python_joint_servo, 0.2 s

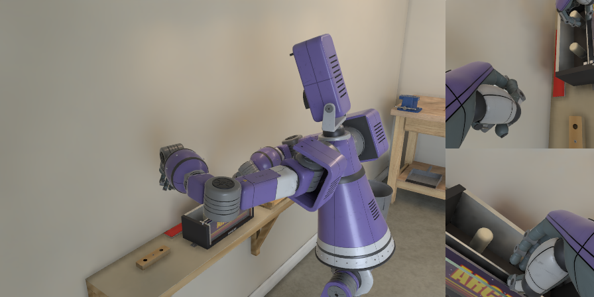R joints 78 16 -91 103 24 -87 89, 461 55 118, 11 -1 -99, 99 3 11, 13, tips 15 33 124, 23 61 125, 6 61 125, -10 40 66. L joints 119 82 -103 106 97 -54 -36, 467 356 293, 27 22 -94, -61 79 1, 0, tips 32 -82 88, 21 -107 123, 5 -30 85, -10 -40 66. Torso joints 526. Base. Camera -498 1185 941, 60 -71 -36, -77 -64 -3
right.servo_j([1.360, 0.271, -1.590, 1.806, 0.411, -1.522, 1.545])
right.gripper.move(0.013)
right.move_thumb(0.015, 0.033, 0.124)
right.move_index(0.023, 0.061, 0.125)
right.move_middle(0.006, 0.061, 0.125)
right.move_ring(-0.010, 0.040, 0.066)
left.servo_j([2.083, 1.425, -1.798, 1.852, 1.687, -0.934, -0.621])
left.gripper.move(0.000)
left.move_thumb(0.032, -0.082, 0.088)
left.move_index(0.021, -0.107, 0.123)
left.move_middle(0.005, -0.030, 0.085)
left.move_ring(-0.010, -0.040, 0.066)
torso.move(0.526)
base.move(0.000, 0.000, 0.000)

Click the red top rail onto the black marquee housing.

right.servo_j([1.346, 0.270, -1.605, 1.798, 0.411, -1.510, 1.550])
right.gripper.move(0.034)
right.move_thumb(0.013, 0.012, 0.127)
left.servo_j([1.774, 1.253, -1.467, 1.728, 1.543, -1.022, -0.522])
left.move_thumb(0.032, -0.083, 0.086)
left.move_index(0.021, -0.108, 0.123)
left.move_middle(0.005, -0.031, 0.082)
left.move_ring(-0.010, -0.040, 0.065)
torso.move(0.529)
